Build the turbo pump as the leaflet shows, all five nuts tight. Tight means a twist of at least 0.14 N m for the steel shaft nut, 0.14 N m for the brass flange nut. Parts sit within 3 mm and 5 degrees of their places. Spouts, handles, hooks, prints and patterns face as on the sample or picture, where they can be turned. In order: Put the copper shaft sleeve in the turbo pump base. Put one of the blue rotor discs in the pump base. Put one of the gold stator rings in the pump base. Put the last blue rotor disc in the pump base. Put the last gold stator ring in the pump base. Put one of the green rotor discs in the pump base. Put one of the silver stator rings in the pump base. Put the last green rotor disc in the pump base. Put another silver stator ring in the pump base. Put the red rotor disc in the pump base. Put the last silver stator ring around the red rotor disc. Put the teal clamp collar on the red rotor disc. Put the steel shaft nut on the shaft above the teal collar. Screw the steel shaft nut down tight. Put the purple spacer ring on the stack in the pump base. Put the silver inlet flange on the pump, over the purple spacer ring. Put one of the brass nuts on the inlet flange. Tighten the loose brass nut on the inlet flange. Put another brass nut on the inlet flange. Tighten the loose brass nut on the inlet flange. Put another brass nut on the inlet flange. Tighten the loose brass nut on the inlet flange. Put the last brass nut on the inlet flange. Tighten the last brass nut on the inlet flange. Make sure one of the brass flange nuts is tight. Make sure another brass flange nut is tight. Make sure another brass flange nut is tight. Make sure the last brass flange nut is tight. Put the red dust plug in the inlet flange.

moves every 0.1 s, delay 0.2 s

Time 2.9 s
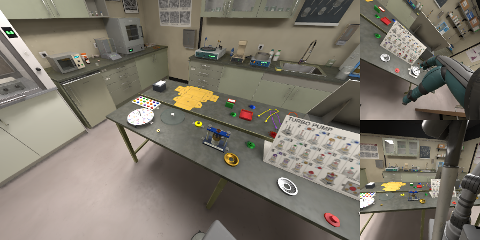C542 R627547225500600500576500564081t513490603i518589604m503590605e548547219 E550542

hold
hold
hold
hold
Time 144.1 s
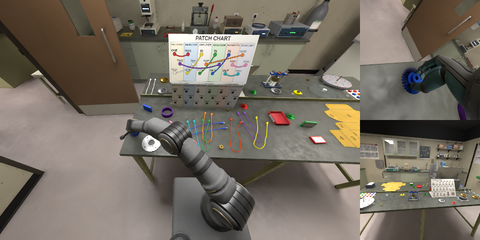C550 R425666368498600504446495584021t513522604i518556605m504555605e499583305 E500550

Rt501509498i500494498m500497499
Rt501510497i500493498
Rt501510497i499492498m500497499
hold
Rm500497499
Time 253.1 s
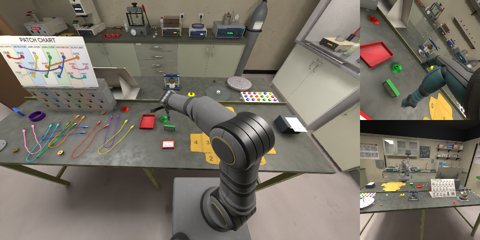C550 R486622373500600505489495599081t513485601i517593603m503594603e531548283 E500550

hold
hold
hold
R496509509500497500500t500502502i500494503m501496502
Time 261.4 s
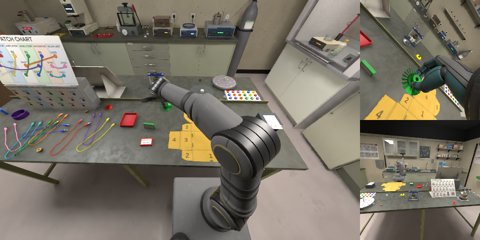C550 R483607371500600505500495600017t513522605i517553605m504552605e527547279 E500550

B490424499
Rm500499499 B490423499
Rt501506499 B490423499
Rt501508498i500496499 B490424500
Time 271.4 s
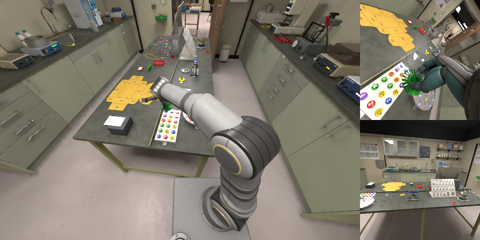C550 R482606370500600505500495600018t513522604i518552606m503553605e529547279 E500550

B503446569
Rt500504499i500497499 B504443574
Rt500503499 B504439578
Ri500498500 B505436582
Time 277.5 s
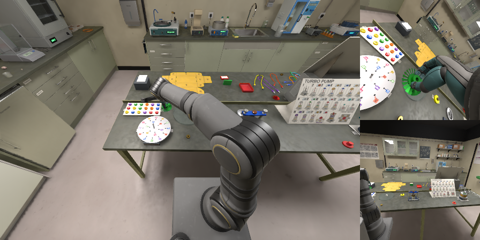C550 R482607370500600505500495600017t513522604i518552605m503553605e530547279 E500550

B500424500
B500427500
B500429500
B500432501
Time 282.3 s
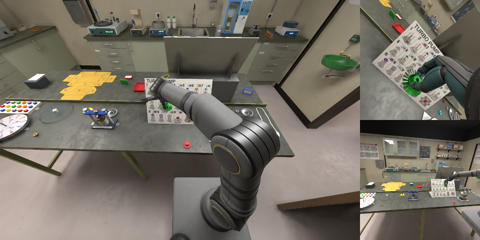C550 R482607370500600505500495600018t513522605i517552606m503553605e530547279 E500550

B499429500
B500432501
Rm500499500 B500435501
B500439501
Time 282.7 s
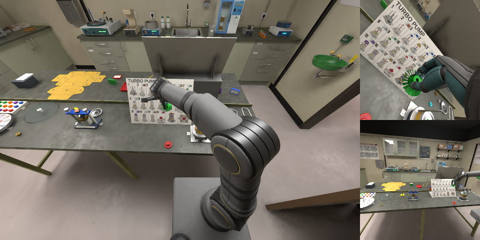C550 R482607370500600505500495600018t513522605i518552606m503553605e530547279 E500550

B500443501
B500446501
B500450501
B500455500
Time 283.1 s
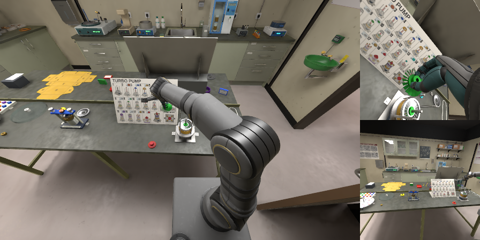C550 R482607370500600505500495600018t513522605i518551606m503553606e530547279 E500550

B500460500
B500465500
B500470501
B500475501
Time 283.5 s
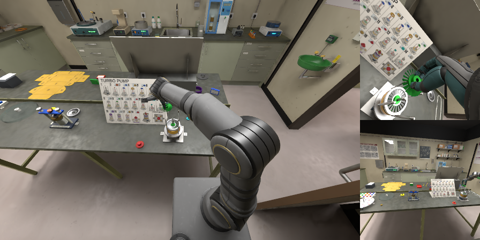C550 R482607370500600505500495600018t513522605i518551606m503553606e530547279 E500550

B500480500
B500486500
B500491500
hold
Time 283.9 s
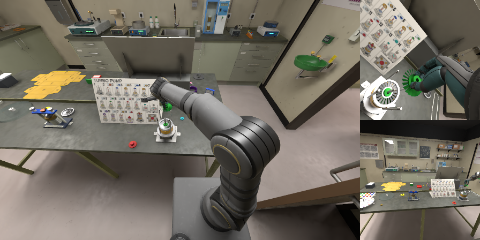C550 R482607370500600505500495600018t513522605i518551606m503553606e530547279 E500550

hold
hold
R493507496500502500500
R487515492500503500500
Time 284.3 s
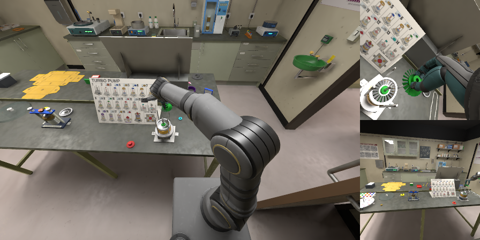C550 R482607370500600505500495600018t513522605i518551606m503553606e530547279 E500550

R483524489500503500500
R485528491500503500500
R491529495
R497528497
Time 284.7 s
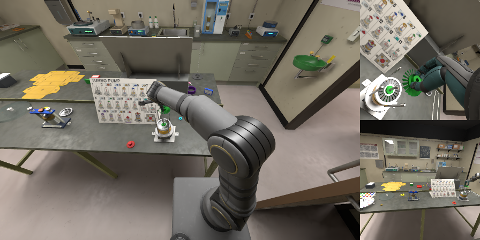C550 R479611368500600505502495600018t513522605i518551606m503553606e528547280 E500550

R500519500
R501510500
hold
hold
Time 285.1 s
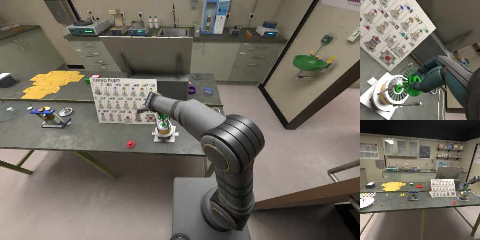C550 R477620367500600505504495600018t513522605i518551606m503553606e526548281 E500550

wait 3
R501505500
R501510500
R501514500
R501515500
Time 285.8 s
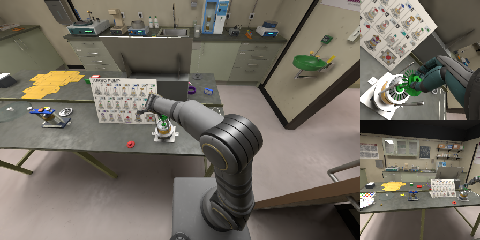C550 R476621367500600505504495600018t513522605i518551606m503553606e526549281 E500550

R501516500
R501519500
R501524500
R502529500
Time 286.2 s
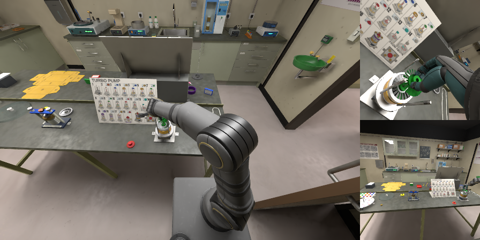C550 R476626367500600505504495600018t513522605i518551606m503553606e524549282 E500550

R502528500
R501523500
R501514500
hold
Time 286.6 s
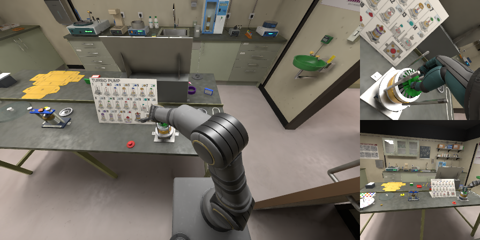C550 R476635367500600505504495600018t513522605i518551606m503553606e522551284 E500550

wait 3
Rt500501500m500499500
Rt500499500i500501500m500501500
Rt500498500i500502500m500502500
Rt500497500i500503500m500503500
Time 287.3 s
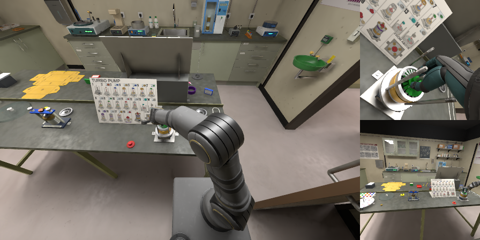C550 R476638367500600505504495600018t513522605i518551606m503553606e520552285 E500550

Rt500497500i500503500m500503500
Rt500494500i500507500m500507500
Rt500488500i500512500m500511500
Rt500485500i500516500m500515500
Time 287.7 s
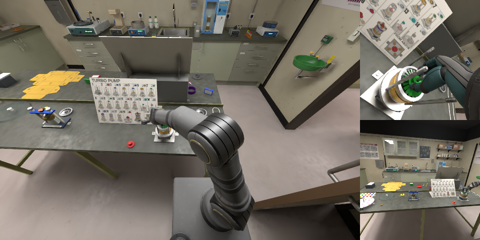C550 R476638367500600505504495600024t513519605i518555606m503556606e520552285 E500550

Rt500484500i500518500m500516500
Rt500484499i500518499m500517499
Rt500483498i500517499m501518499
Rt500483495i500517496m501518497
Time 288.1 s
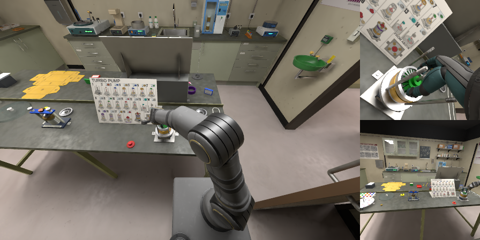C550 R476638367500600505504495600059t513503605i518574606m503574606e520552285 E500550

Rt500486495i500514495m500515496
hold
Rt500497498i500506496
Ri500504497
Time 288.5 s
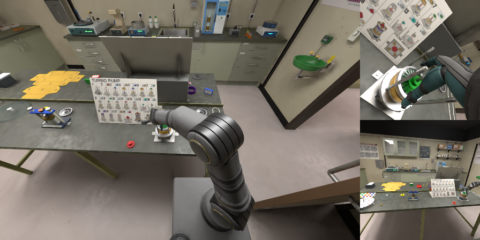C550 R476638367500600505504495600081t513483600i518592603m503594603e520552285 E500550

hold
Ri500503498
Rt500500499i500503498
Ri500503498
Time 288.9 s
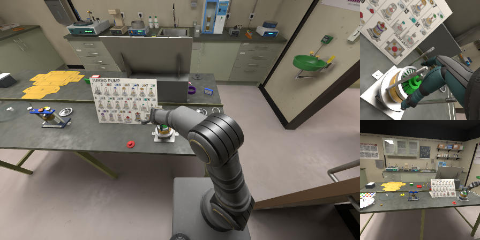C550 R476638367500600505504495600081t513482600i518593602m503597602e520552285 E500550

Ri500503498
Ri500503497
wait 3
R501497501
R501485501
R501469501
R501450501
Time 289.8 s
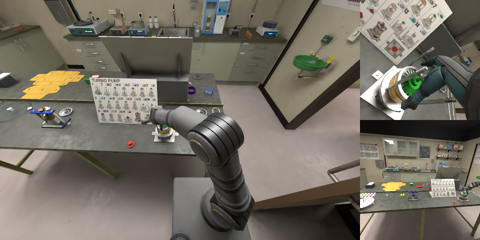C550 R476638367500600505504495600081t513482599i517593602m503597602e520552285 E500550

R503439501499500500500i500503498
R511439508499502500500i500503498
R523450516499504500500i500503498
R538472527499507500500i500503498
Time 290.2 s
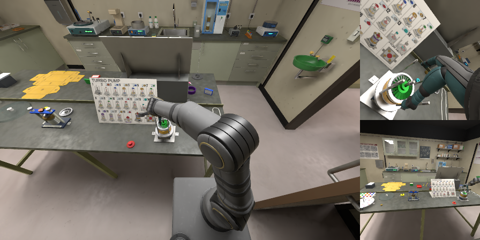C550 R477622367500600505504495600081t513482599i517593602m503597601e525549282 E500550

R549494535499509500500i500503498
R556510540499511500500i500503498
R557520541499512500500i500503498
R556527540500512500500i501503498
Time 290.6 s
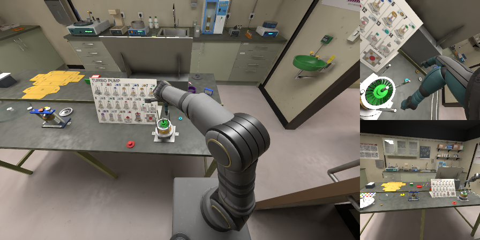C550 R488613376500600504512496599081t513482599i517593603m503597601e528548282 E500550

R555533538500512500500i501504498
R554537537500511500500
R553538537500511500500
R552539537500511500500i500503498
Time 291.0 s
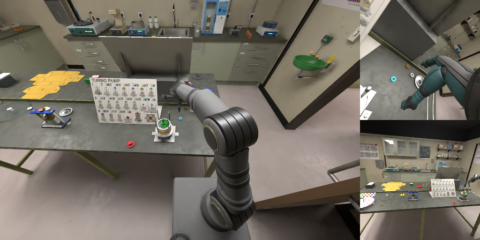C550 R507622389501600503525497597081t513482599i518593603m503597601e528551290 E500550

R552539537500512500500i500503498
R552539537500512500500i500503498
R552539536500511500500i500503498
R548539533500510500500i500503498
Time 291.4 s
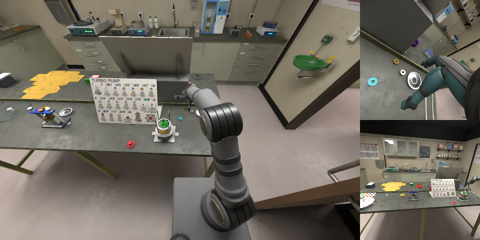C550 R524635401501600502538498593081t513482599i518593602m503597601e528558301 E500550

R542538529500509500500i500503498
R528535520i500503498
R516531511500504500500i500503498
R507521504i500503498
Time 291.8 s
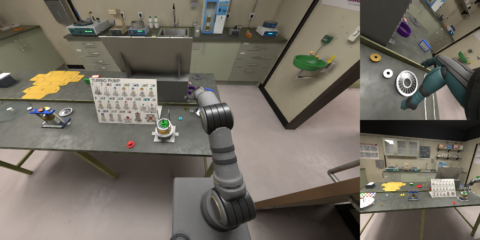C550 R539648411501600501548498588081t513482599i518593603m503597601e530569313 E500550

R503511501i500503498
Ri500503498
R500500500i500503498
Ri500504498
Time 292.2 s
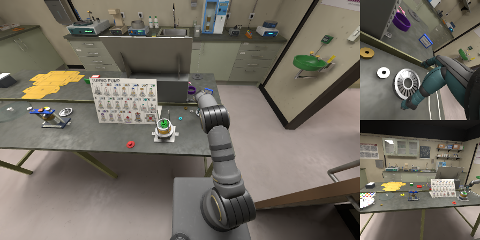C550 R542655413501600501550499586081t513482599i517593603m503597601e531574318 E500550

Ri500504497
Ri500503498
Ri500503498
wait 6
R502509500
R504518501
R504525501
R504527501501500500500
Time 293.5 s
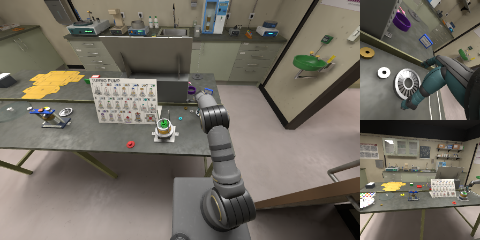C550 R542656413501600501550498586081t513482599i517593602m503597601e530575318 E500550

R503523500
R502518500
R501510500
R500504500500500501500
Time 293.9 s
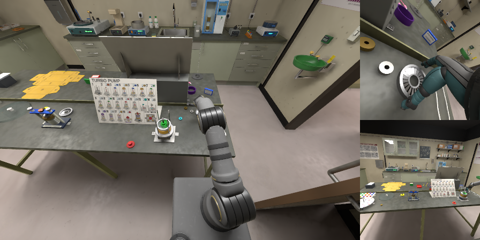C550 R543665414501600502550498586081t513482599i517593602m503597601e530579320 E500550

hold
hold
R501500500
hold
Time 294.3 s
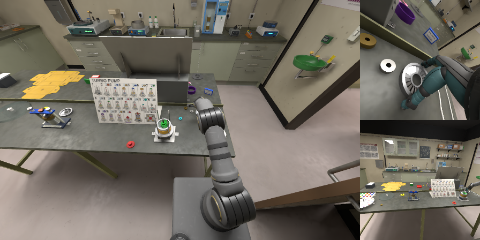C550 R543666414501600502550498586081t513482599i517594602m503597601e529580321 E500550

Rt500505503i500491503m500494503
Rt500511505m500488504
Rt500511505m500488503
Rt500509503i501503499m500489501
Rt500504501i500498501m500503500
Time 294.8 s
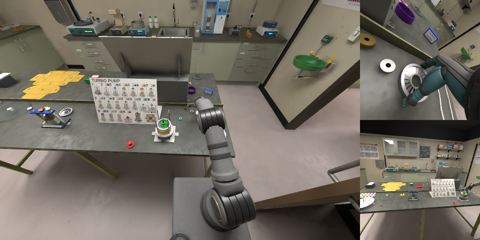C550 R543666414500600502550498586081t513487602i517585606m503589605e530580321 E500550

Rt500511502i500491502m500502500
Rt501517502i500485503m500499500
hold
Rt501522504i499478500m500490500
Ri499476500m500490500
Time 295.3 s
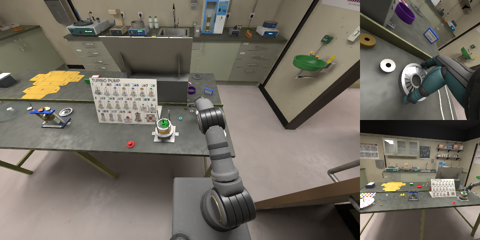C550 R543666414500600502550498586081t513491603i518585605m503586605e530580321 E500550

Rt501523504i499478500
Ri499483500m501494500
hold
hold
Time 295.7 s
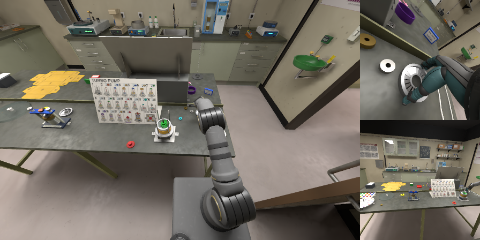C550 R543666414500600502550499586080t513489603i518581605m503582605e530580321 E500550

R500486500
R498471498501499499500
R488455492501497499500
R477447482501494499500
R464446474500492500500
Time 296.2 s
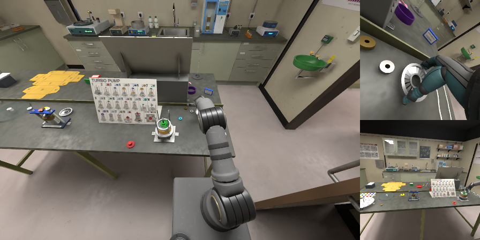C550 R542663413500600502550498587080t513490603i518582605m503583605e530578320 E500550

R457449469500491500500
R454452466499490500500t501524504i498481501m500494501
R453453465500489500500
R452453465499489500500
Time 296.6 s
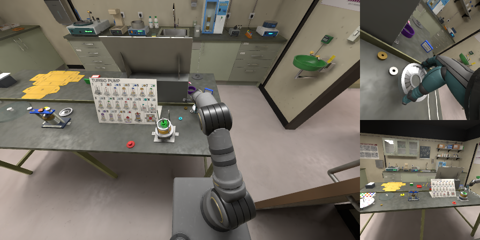C550 R533646407501600503543497590080t513490603i518582605m503583605e528566310 E500550

R452453465500489500500
R452454465499489500500
R452455465500489500500
R451455465499489500500t500523504m501494500
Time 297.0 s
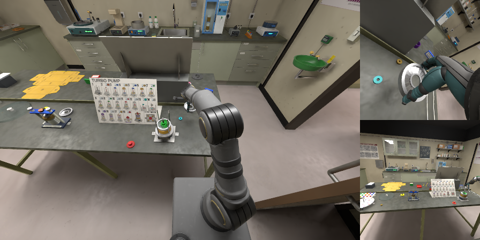C550 R517631395501600503532497595080t514490603i517582605m503583605e527555297 E500550

R450457464500489500500
R447466462499489500500
R445477461500489500500
R445485460499489500500
